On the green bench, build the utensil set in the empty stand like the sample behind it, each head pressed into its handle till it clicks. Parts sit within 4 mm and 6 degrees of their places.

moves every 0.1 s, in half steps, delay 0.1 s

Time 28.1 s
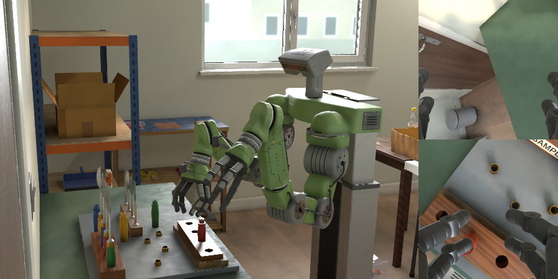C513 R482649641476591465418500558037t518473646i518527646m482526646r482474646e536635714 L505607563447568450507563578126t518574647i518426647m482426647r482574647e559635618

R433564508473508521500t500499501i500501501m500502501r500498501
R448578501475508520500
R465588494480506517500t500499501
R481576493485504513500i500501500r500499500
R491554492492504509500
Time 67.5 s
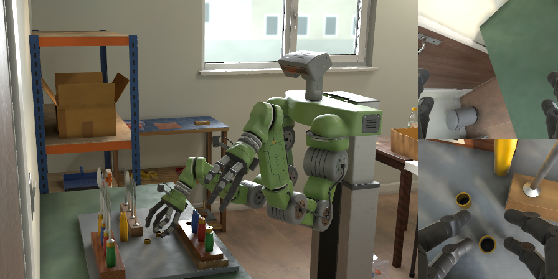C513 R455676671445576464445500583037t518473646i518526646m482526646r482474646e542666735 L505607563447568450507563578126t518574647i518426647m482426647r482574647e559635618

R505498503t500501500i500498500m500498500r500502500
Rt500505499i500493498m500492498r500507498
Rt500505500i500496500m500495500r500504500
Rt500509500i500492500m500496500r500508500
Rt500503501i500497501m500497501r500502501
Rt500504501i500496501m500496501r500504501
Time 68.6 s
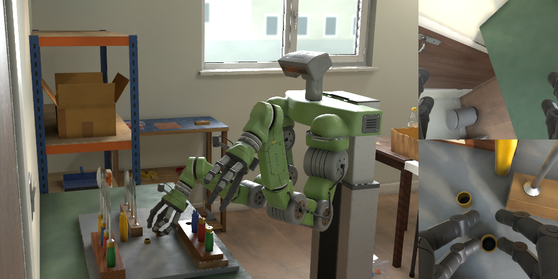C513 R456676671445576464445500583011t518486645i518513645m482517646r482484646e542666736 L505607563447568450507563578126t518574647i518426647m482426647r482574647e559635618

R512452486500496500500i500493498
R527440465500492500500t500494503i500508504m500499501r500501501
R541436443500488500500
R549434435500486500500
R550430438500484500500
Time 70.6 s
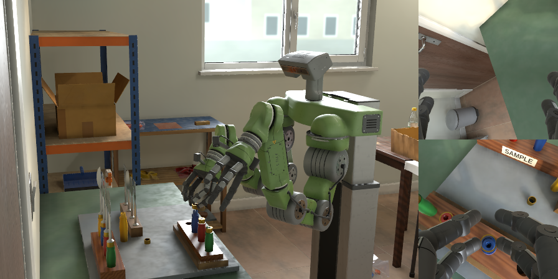C513 R488646658458576450424500565014t518485647i518515647m482516647r482484647e548653732 L505607563447568450507563578126t518574647i518426647m482426647r482574647e559635618

R501500504
R503504503e497510497
R503508503r500507498
R503510501
R501510502
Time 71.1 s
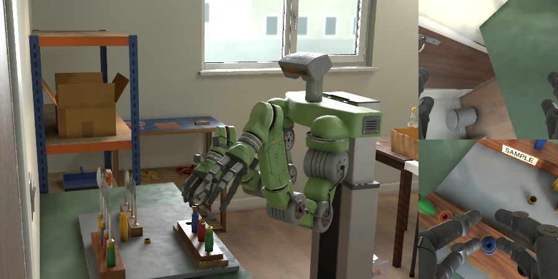C513 R488648658458576450424500565014t518485647i518515647m482516647r482484647e548655731 L505607563447568450507563578126t518574647i518426647m482426647r482574647e559635618

R501510504m500493498
R501508504r500507498
R501508502m500493497
R501510502
R501510504r500508498
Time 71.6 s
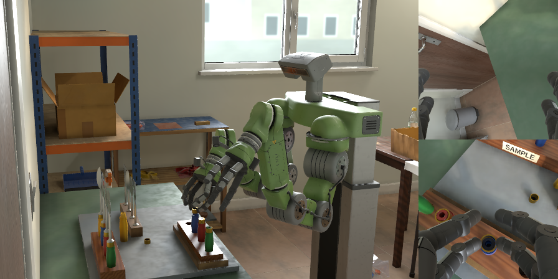C513 R488650658458576450424500565014t518485647i518515647m482516647r482484647e549656732 L505607563447568450507563578126t518574647i518426647m482426647r482574647e559635618

R503508503m500493498
Rr500508497
Rm500492498
R501498502r500508497
Rr500508497
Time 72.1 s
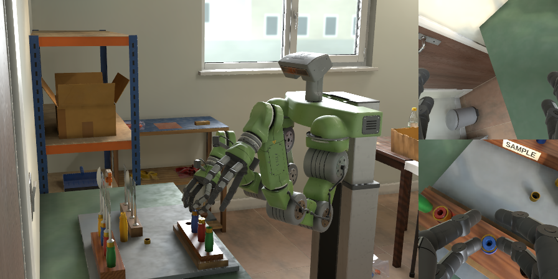C513 R488652658458576450424500565014t518485647i518515647m482516647r482484647e549657733 L505607563447568450507563578126t518574647i518426647m482426647r482574647e559635618

Rt500496500i500504500m500496498r500504498
Rt500490500i500510500m500502498r500497498
Rt500488500i500512500m500507498r500492498
Rm500509498r500490498
Rm500509500r500490500
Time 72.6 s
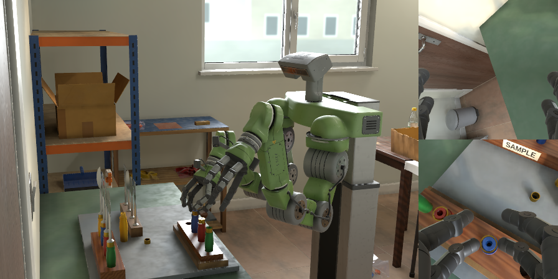C513 R488651658458576450424500565034t518475647i518525647m482520645r482480645e549657733 L505607563447568450507563578126t518574647i518426647m482426647r482574647e559635618

Rm500507502r500494502
Re494504495
R501496502
R501490504
R505478509499500503500
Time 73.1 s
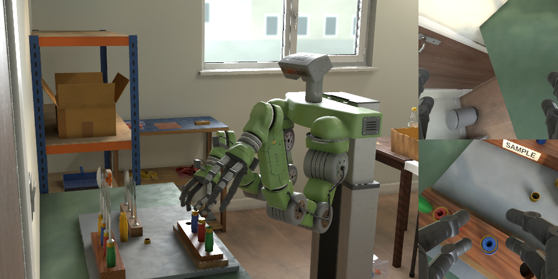C513 R488651658458576450424500565039t518472647i518528647m482528647r482472647e549657732 L505607563447568450507563578126t518574647i518426647m482426647r482574647e559635618

R499474517494498506500
R474480525486498510500
R443490532481498514500t500505500i500495500m500495500r500505500
R418498540476498518500t500506500i500494500
R406504548475498520500m500494500r500505500
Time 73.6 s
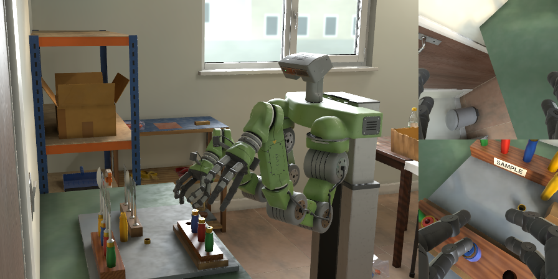C513 R477646664451564440423501564032t518476647i518525647m482525647r482475647e547662737 L505607563447568450507563578126t518574647i518426647m482426647r482574647e559635618

R406510556477498520500t500504500i500495500m500495500r500505500
R418518565480498517500t500504498i500494498m500494498r500506498
R439528580482498516500t500502500i500498500m500498500r500501500
R455532591485500513500m500499500r500501500
R459528596486500510500t500499501r500499501
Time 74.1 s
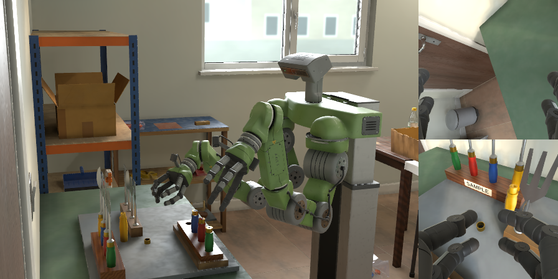C513 R457652682445545430421500562023t518481646i518520647m482520646r482480646e547673748 L505607563447568450507563578126t518574647i518426647m482426647r482574647e559635618

R459522592490500509500
R465514576494500506500
R476508551495500504500
R489504526
hold
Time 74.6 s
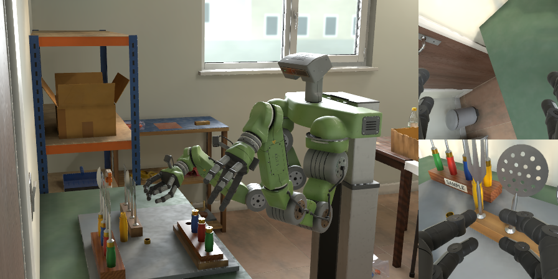C513 R449655699443538427421500562024t518480647i518520647m482520646r482480647e548675753 L505607563447568450507563578126t518574647i518426647m482426647r482574647e559635618

hold
hold
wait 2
R502498499
hold
hold
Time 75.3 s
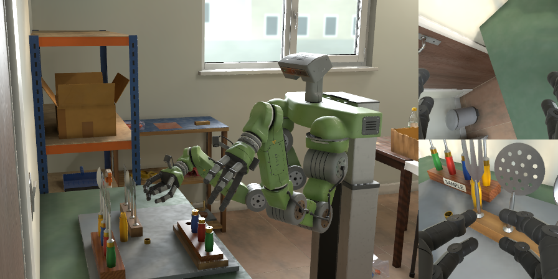C513 R449655699443538427421500562024t518480647i518520647m482520646r482480647e548676753 L505607563447568450507563578126t518574647i518426647m482426647r482574647e559635618

Re474528496
Re474528496
R501500502
hold
B498501500
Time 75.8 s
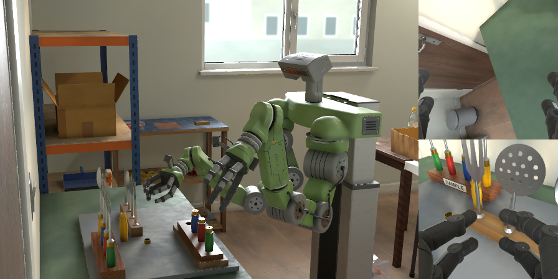C513 R449655699443537427421500562024t518480647i518520647m482520646r482480647e546678753 L505607563447568450507563578126t518574647i518426647m482426647r482574647e559635618

B489504500
B476509501
B462514502
B451518502
B444521502
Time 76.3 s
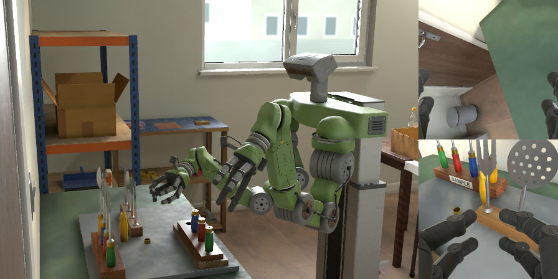C513 R461656698443538427421500561024t518480647i518520647m482520646r482480647e562678752 L517607562447568449506563578126t518574647i518426647m482426647r482574647e575635617

B444521502
B448520502
B455517502
B466513501
B480507501
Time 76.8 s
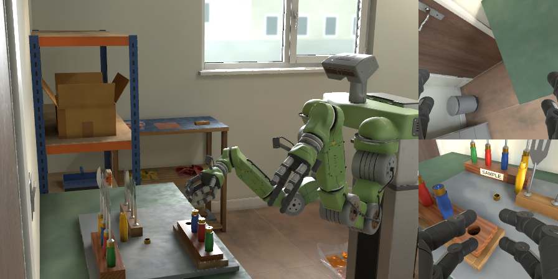C513 R490655695443537427421500561024t518480647i518520647m482520646r482480647e585678750 L547607559447568449506563578126t518574647i518426647m482426647r482574647e599635615

hold
hold
hold
hold
hold
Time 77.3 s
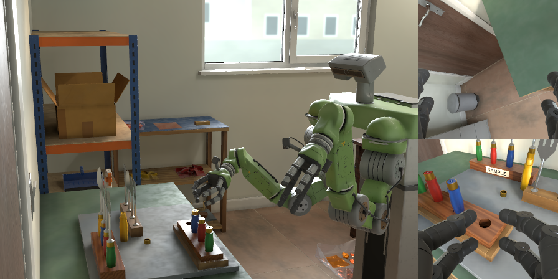C513 R493656694444538426421501561024t518480647i518520647m482520646r482480647e590678749 L550608559447568449506563578126t518574647i518426647m482426647r482574647e604635614

hold
hold
hold
hold
hold
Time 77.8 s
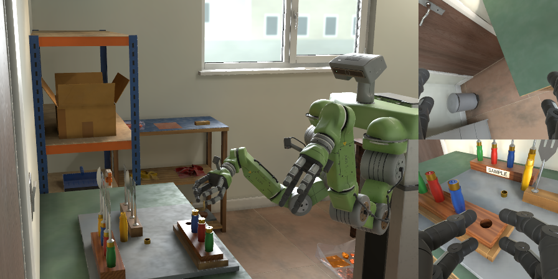C513 R494655694444538426421500561024t518480647i518520647m482520646r482480647e590678749 L552607559447568449506563578126t518574647i518426647m482426647r482574647e604635614

R504486507
R504476511497504503500
R484488515492514507500
R460508519486522510500
R439522519485526513500
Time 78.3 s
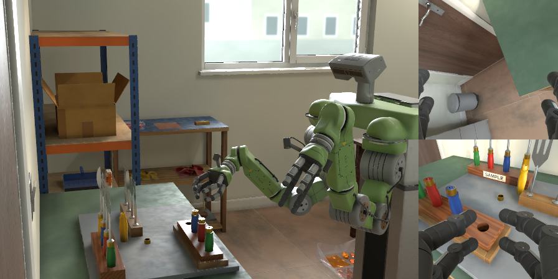C513 R492653697438533429425500566024t518480647i518520647m482520646r482480647e591680750 L552607559447568449506563578126t518574647i518426647m482426647r482574647e604635614

R425526521484530517500
R416530520484530517500
R409530516487530519500
R403524503489528518500
R399520491490526516500
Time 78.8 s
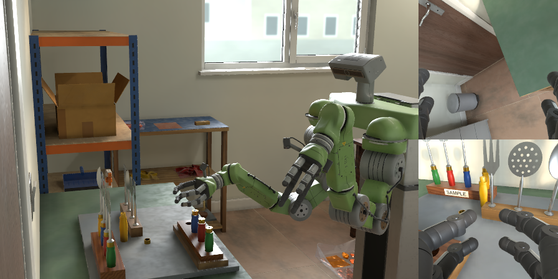C513 R472659701420516442441500581024t518480647i518520647m482520646r482480647e590684749 L551607559447568449506563578126t518574647i518426647m482426647r482574647e604635614

R398518481492522515500
R399520477493518513500
R407520476495516510500
R418516477496512508500
R438510482497508505500
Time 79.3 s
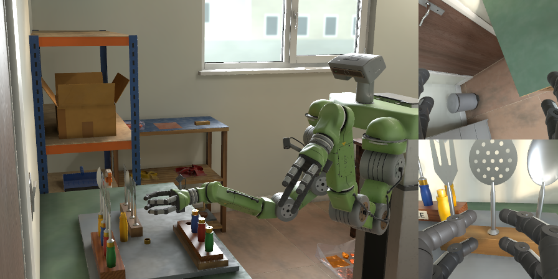C513 R445665697410503457457500590024t518480647i518520647m482520646r482480647e574681743 L551607559447568449506563578126t518574647i518426647m482426647r482574647e604635614

R456504486
R476502491501502502500
R486500494
R493500498
R496498499
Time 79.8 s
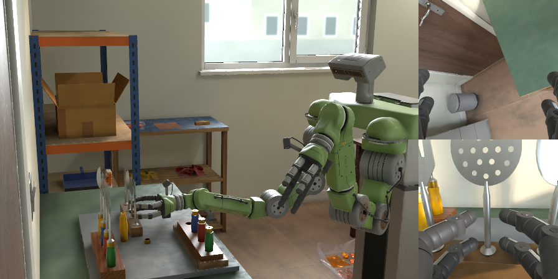C513 R433666693408500460460499592024t518480647i518520647m482520646r482480647e565677739 L551607559447568449506563578126t518574647i518426647m482426647r482574647e605635614

hold
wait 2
R503498501
R504496501t500503500i500496500m500497500r500503500
Rt500505500i500494500m500495500r500505500
Rt500505500r500505500
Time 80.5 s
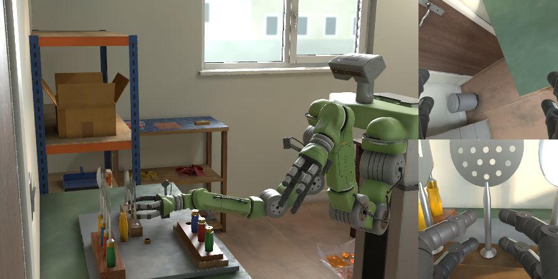C513 R433666693408500460460500592019t518482647i518517647m482518647r482482647e564677739 L551607559447568449506563578126t518574647i518426647m482426647r482574647e605635614

Rt500505500i500494500m500495500r500505500
Rt500505500i500494500m500495500r500505500
Rt500505500i500494500m500495500r500505500
Rt500505500i500494500m500495500r500505500
Rt500501500i500498499m500495500r500505500
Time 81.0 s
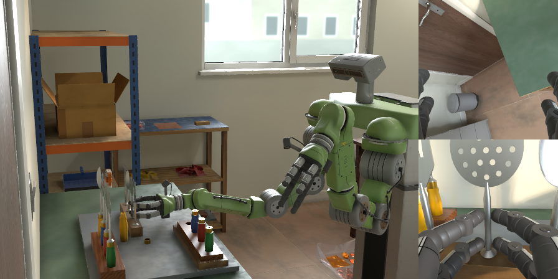C513 R433666693408500460460500592005t518489647i518511648m482511647r482488647e564677739 L551607559447568449506563578126t518574647i518426647m482426647r482574647e605635614

Ri500499499m500495500r500506500
Rt500504498i500493497m500496498r500505498
Rt500508496i500488495m500492495r500509495
Rt500509496i500487495m500490495r500510494
Rt500508497
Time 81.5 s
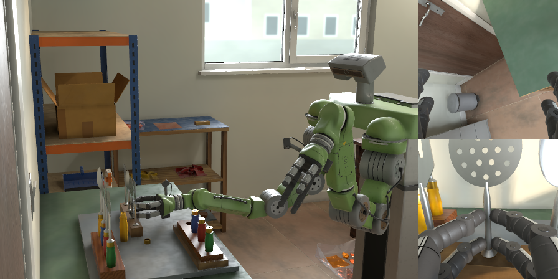C513 R433666693408500460460500592003t518490646i518509647m482510646r482490647e564677739 L551607559447568449506563578126t518574647i518426647m482426647r482574647e605635614

Rr500509496
hold
hold
R503474501
R503448501
R503430501
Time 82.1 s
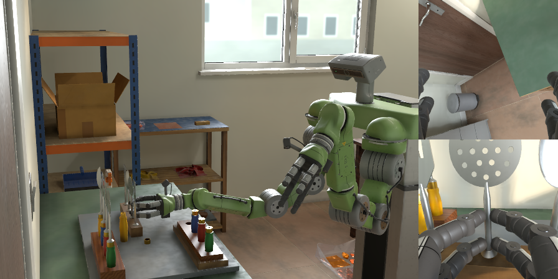C513 R433665693408500460460499592003t518490647i518509647m482510646r482491646e564676739 L551607559447568449506563578126t518574647i518426647m482426647r482574647e605635614

R508430500
R528430489
R549438476500502500500
R572452461
R587464448498502501500
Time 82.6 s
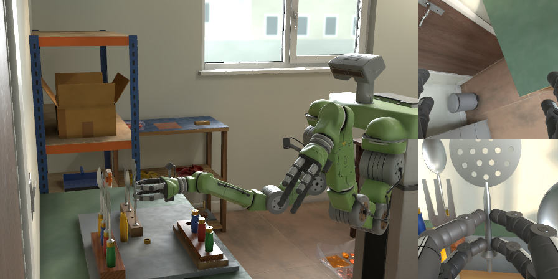C513 R440646689408500461461499592003t518490647i518509647m482510646r482491646e568673737 L551607559447568449506563578126t518574647i518426647m482426647r482574647e605635614

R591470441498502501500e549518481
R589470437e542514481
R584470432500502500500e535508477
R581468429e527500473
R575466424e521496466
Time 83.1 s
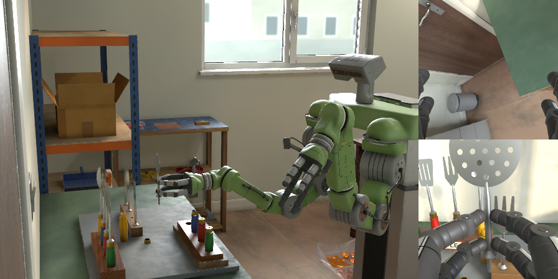C513 R463638672407500463463500593003t518490647i518509647m482510646r482491646e579675731 L551607559447568449506563578126t518574647i518426647m482426647r482574647e604635614

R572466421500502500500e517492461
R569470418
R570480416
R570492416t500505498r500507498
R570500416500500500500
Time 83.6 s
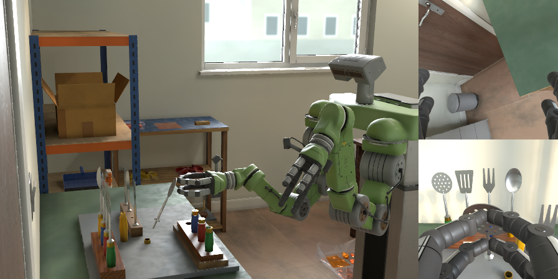C513 R480632652407500464464500593000t518493646i518505645m482506645r482494645e583674722 L551607559447568449506563578126t518574647i518426647m482426647r482574647e604635614

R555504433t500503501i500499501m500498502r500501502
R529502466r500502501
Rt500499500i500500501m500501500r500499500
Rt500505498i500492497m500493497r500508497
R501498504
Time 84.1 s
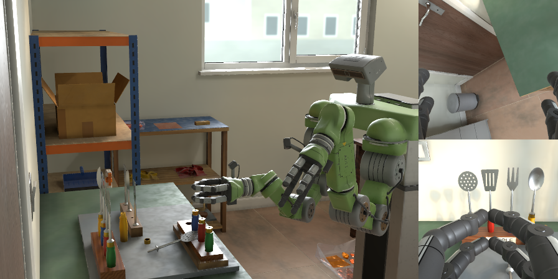C513 R491632638407500464464500593000t518493647i518507647m482507647r482493647e586673715 L551607559447568449506563578126t518574647i518426647m482426647r482574647e604635615

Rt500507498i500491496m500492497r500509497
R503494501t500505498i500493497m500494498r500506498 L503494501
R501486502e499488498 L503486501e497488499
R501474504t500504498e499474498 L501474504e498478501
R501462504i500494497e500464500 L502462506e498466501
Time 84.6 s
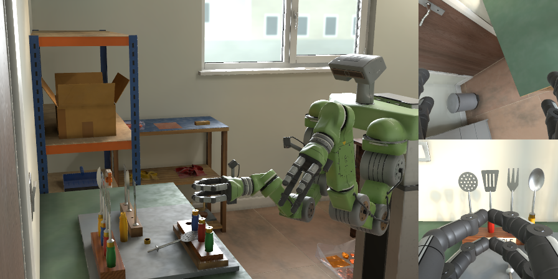C513 R491630638407500464464500593000t518494647i518506647m482507647r482494647e586670715 L551606559447568449506563578126t518574647i518426647m482426647r482574647e604632614

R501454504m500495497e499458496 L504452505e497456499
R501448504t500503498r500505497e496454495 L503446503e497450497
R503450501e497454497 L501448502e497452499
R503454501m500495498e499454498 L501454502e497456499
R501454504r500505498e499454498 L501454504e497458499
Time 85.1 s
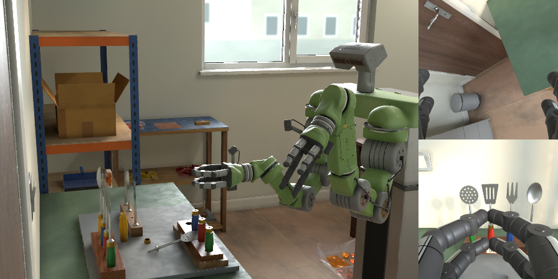C513 R491619638407500464464500593000t518493647i518506647m482507646r482494646e586661715 L551594559447568449506563578126t518574647i518426647m482426647r482574647e604622614

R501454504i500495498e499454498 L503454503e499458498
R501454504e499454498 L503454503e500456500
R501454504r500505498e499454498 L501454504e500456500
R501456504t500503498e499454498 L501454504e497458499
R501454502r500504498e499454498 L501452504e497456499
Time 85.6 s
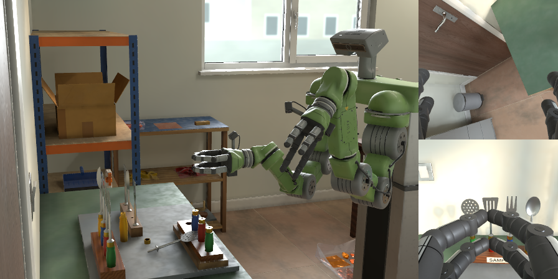C513 R491606638407500464464500593000t518493647i518506647m482507646r482494646e586646715 L551581559447568449506563578126t518574647i518426647m482426647r482574647e604608614

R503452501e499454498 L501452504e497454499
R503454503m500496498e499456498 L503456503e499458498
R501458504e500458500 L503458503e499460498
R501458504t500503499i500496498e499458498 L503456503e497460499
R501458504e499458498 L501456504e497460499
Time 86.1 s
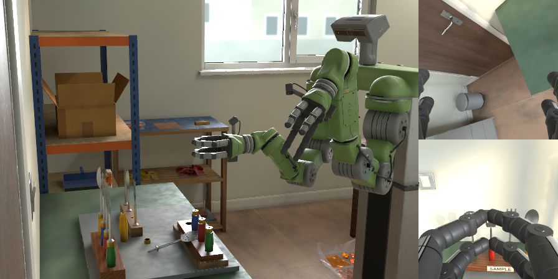C513 R491596638407500464464500593000t518493646i518506647m482507646r482494646e586637715 L551571559447568449506563578126t518574647i518426647m482426647r482574647e604599614

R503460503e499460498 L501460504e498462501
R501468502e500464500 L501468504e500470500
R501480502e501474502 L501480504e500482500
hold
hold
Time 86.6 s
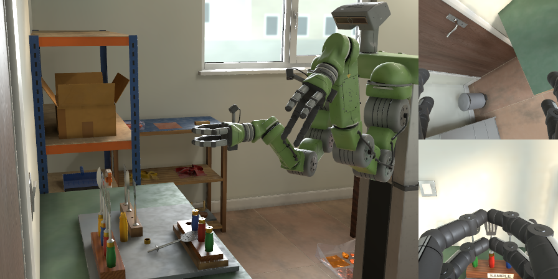C513 R491587638407500464464500593000t518493646i518506646m482507646r482494646e586627715 L551562559447568449506563578126t518574647i518426647m482426647r482574647e604590615

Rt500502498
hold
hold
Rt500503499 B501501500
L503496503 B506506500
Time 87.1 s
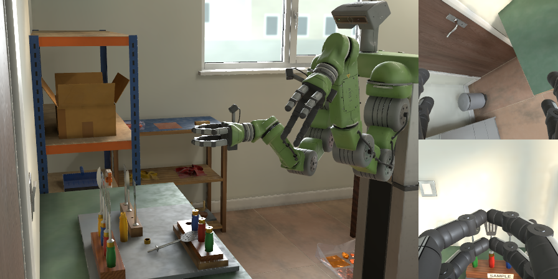C513 R491587638407500464464500593000t518492646i518505646m482507646r482494646e586627715 L551562559447568449506563578126t518574647i518426647m482426647r482574647e604590615

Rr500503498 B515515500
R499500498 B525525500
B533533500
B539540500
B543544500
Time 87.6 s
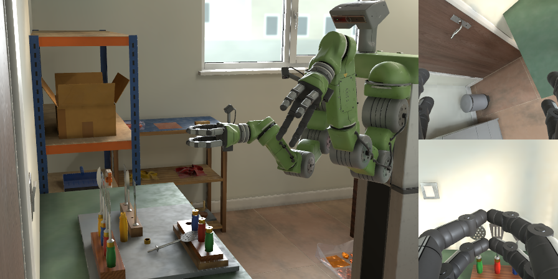C513 R486586628407500464464500593000t518493646i518505646m482507646r482494646e580627703 L546561549447568449505563577126t518574647i518426647m482426647r482574647e598590603

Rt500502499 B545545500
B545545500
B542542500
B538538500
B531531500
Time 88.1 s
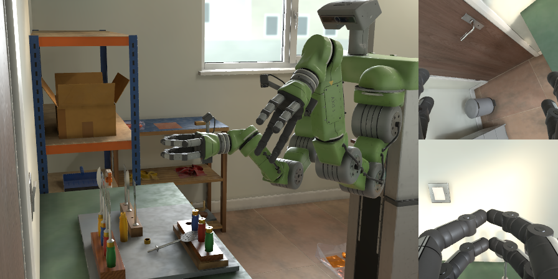C513 R468587594407500464464500593000t518492646i518505646m482507646r482494646e563628669 L529563514447568449506563578126t518574647i518426647m482426647r482574647e581590569

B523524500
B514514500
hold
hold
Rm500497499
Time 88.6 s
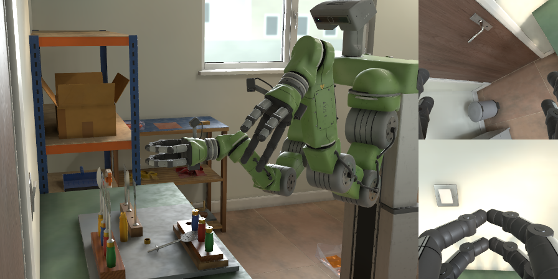C513 R462587582407500464464500593000t518492646i518505646m482507646r482494646e558628661 L523563503447568449506562578126t518574647i518426647m482426647r482574647e576590560

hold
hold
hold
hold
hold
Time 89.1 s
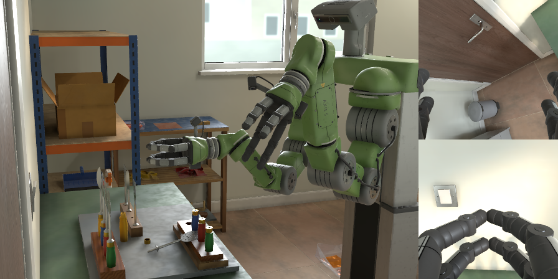C513 R463587584407500464464500593000t518492646i518505646m482507646r482494646e558627661 L523562504447568449506562578126t518574647i518426647m482426647r482574647e576590560

hold
hold
R500518513512498498500
R496538520524496495500t500500499i500500499m500500499r500501499
R495548525529492493500t500492500i500509500m500508500r500492500
